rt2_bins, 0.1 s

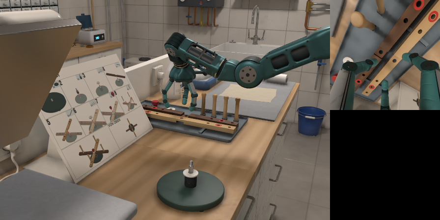R 608 178 75, 0 0 -100, -47 88 0, 74, tips 0 -29 152, 47 27 153, -46 27 153. Base. Camera -286 1013 481, 72 -61 -33, -64 -77 1

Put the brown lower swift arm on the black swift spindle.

0 133 123 127 127 128 122 127 128 128 128 128 128 128 128 128 128 128 128 128
